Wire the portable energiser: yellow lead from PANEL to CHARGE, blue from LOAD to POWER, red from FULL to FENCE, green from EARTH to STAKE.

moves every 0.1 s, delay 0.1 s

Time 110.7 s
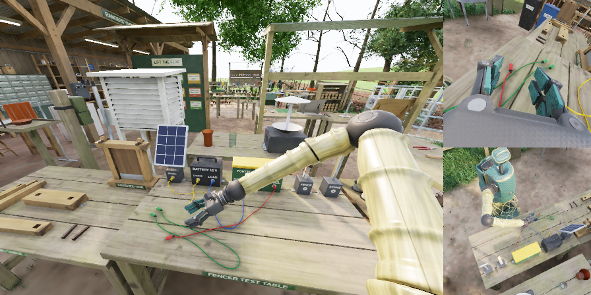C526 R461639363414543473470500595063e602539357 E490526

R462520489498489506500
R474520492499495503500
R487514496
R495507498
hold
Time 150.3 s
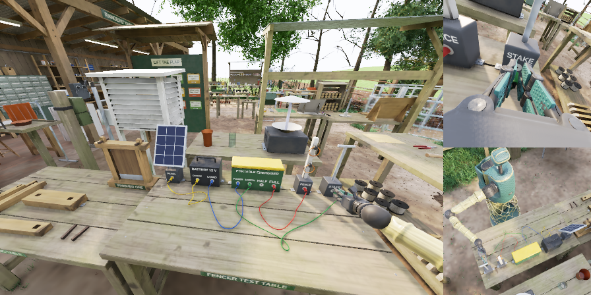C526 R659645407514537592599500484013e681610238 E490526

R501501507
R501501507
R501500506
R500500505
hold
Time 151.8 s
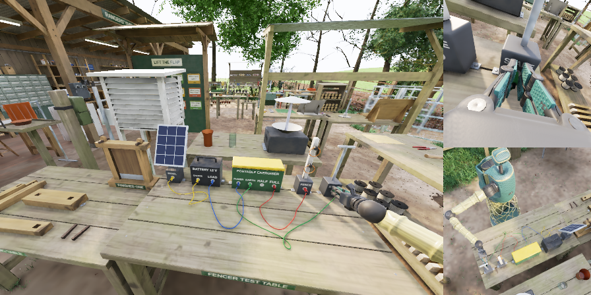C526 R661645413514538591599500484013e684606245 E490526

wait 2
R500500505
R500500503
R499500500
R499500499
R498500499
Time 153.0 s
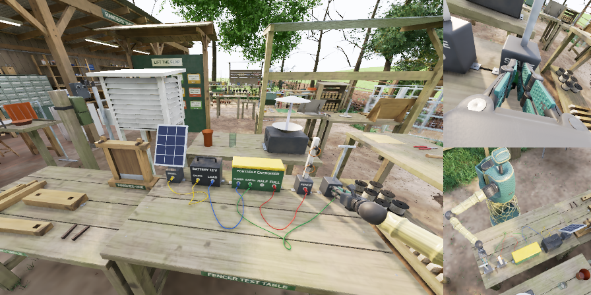C526 R661645412514536592599500485013e682608243 E490526

hold
hold
R499500498499500500515
hold
hold
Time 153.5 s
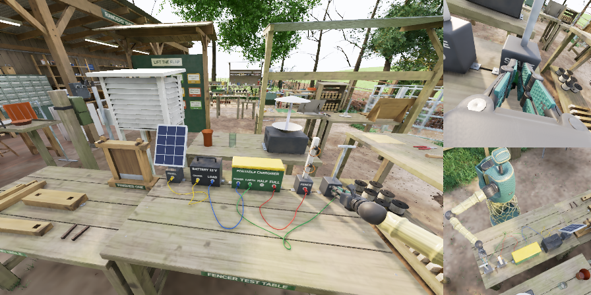C526 R661645412514537592599500484021e682608243 E490526

hold
R498496496
R496490487
R495482474499500500500
R494475463497500500500
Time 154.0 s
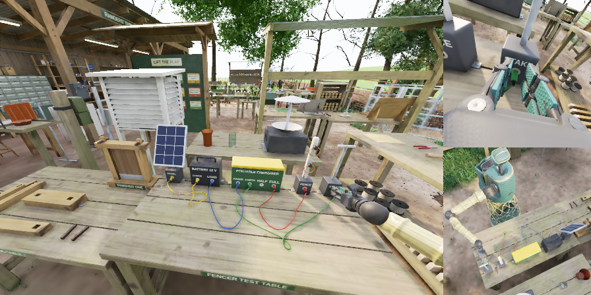C526 R659644409514537592599500485028e681608240 E490526

R493470457493500501506
R492469455490500502500
R491470457487500502525
R492473461486500502500
R493478469487500502518
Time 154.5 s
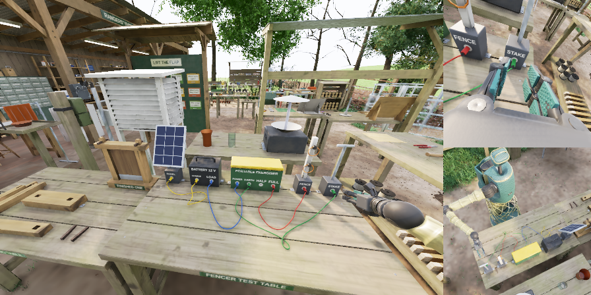C526 R655630387513550586599500484046e678604221 E490526

R495485478490500501500
R497492487493500501500
hold
hold
hold
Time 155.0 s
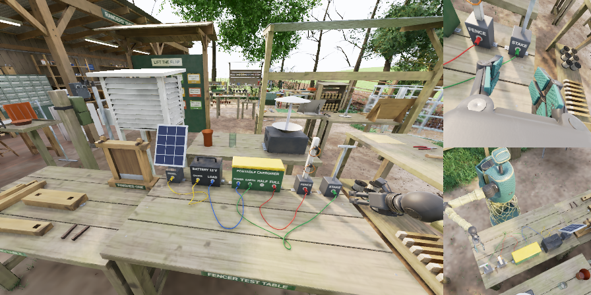C526 R656622377512563577599500484064e682600217 E490526

hold
hold
hold
hold
hold
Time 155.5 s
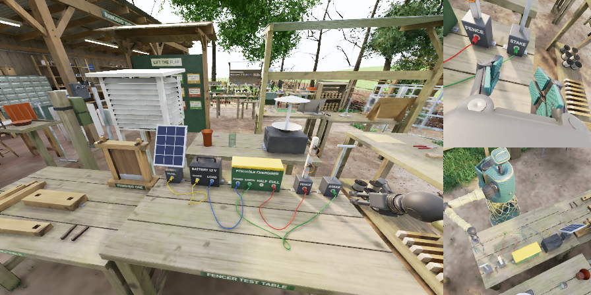C526 R655623377512563577599500484064e679600217 E490526

hold
hold
hold
hold
hold
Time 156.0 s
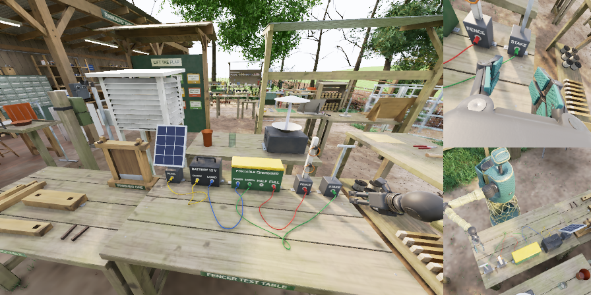C526 R655622377512563577599500484064e680600217 E490526

hold
hold
hold
hold
hold
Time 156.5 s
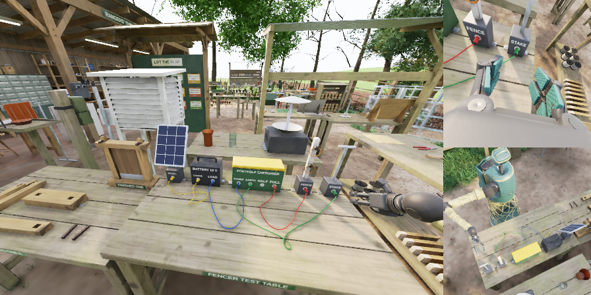C526 R657623377512563577599500484064e681600217 E490526

done
